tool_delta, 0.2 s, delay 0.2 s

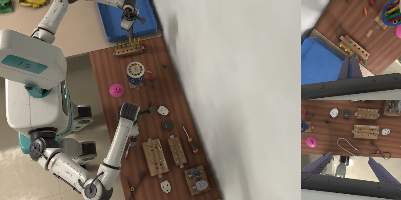R -16 1203 315, 0 100 0, 19 0 -98, 128. L -34 1363 932, 0 100 0, -43 0 -90, 7. Base. Camera 1514, 6 93 36, 100 -6 0

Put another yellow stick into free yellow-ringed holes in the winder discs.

R500500500 L520538423500500500493 B500500500
